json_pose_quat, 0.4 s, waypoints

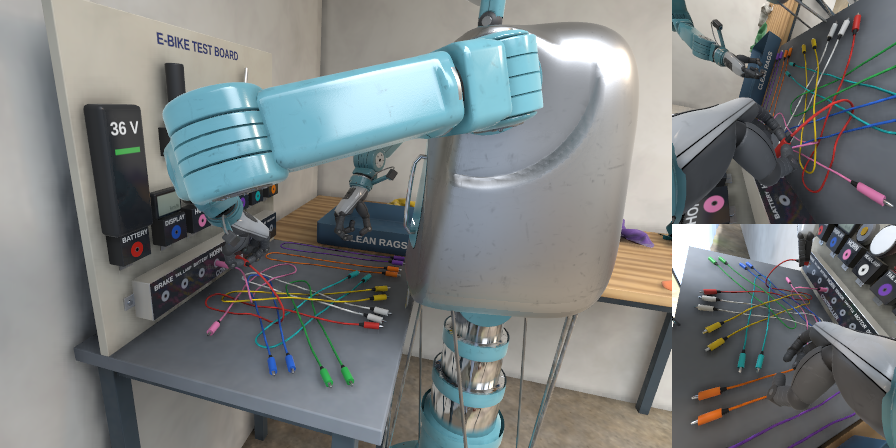R 303 -196 87, -30 7 -95, 67 73 -16, 12, tips 17 28 106, 18 66 108, 6 43 74. L 463 106 109, 31 -13 -94, 39 92 0, 1, tips 18 -35 106, 19 -57 108, 6 -45 63. Base. Camera 92 738 429, 26 -92 -30, -96 -29 4
{"right": {"position": [0.303, -0.196, 0.087], "rotation": [0.157, -0.368, -0.916, 0.024], "gripper": 0.012, "thumb": [0.017, 0.028, 0.106], "index": [0.018, 0.066, 0.108], "middle": [0.006, 0.043, 0.074]}, "left": {"position": [0.463, 0.106, 0.109], "rotation": [0.169, 0.197, 0.965, -0.032], "gripper": 0.001, "thumb": [0.018, -0.035, 0.106], "index": [0.019, -0.057, 0.108], "middle": [0.006, -0.045, 0.063]}, "base": [0.000, 0.000, 0.000]}

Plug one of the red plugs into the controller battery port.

{"right": {"gripper": 0.013, "thumb": [0.017, 0.027, 0.107], "middle": [0.006, 0.044, 0.075]}, "left": {"position": [0.497, 0.105, 0.102], "rotation": [0.160, 0.047, 0.986, -0.008], "gripper": 0.000, "thumb": [0.019, -0.043, 0.102], "index": [0.021, -0.046, 0.101]}}
